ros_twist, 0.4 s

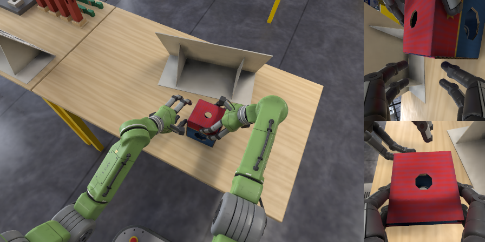R 656 -22 106, 1 61 -79, 100 -2 0, 98, tips 18 -58 148, 18 56 147, -18 56 147, -18 -57 147. L 642 93 111, 82 -21 -53, -55 -6 -83, 59, tips 19 37 147, 18 -38 147, -18 -37 146, -18 38 147. Base. Camera 254 -95 851, 42 21 -89, 45 -89 1

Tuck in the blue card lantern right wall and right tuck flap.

right_twist: {linear: {x: 0.000, y: 0.000, z: 0.000}, angular: {x: 0.00, y: 0.00, z: 0.00}}
right_gripper: {position: 0.083}
right_thumb: {thumb_x: 0.000, thumb_y: 0.000, thumb_z: 0.000}
right_index: {index_x: 0.000, index_y: 0.000, index_z: 0.000}
right_middle: {middle_x: 0.000, middle_y: 0.000, middle_z: 0.000}
right_ring: {ring_x: 0.000, ring_y: 0.000, ring_z: 0.000}
left_twist: {linear: {x: 0.001, y: 0.005, z: -0.001}, angular: {x: 0.00, y: 0.00, z: 0.00}}
left_gripper: {position: 0.060}
left_thumb: {thumb_x: 0.000, thumb_y: 0.004, thumb_z: 0.000}
left_index: {index_x: 0.000, index_y: 0.000, index_z: 0.000}
left_middle: {middle_x: 0.000, middle_y: 0.000, middle_z: 0.000}
left_ring: {ring_x: 0.000, ring_y: 0.000, ring_z: 0.000}
cmd_vel: {linear: {x: 0.000, y: 0.000}, angular: {z: 0.000}}
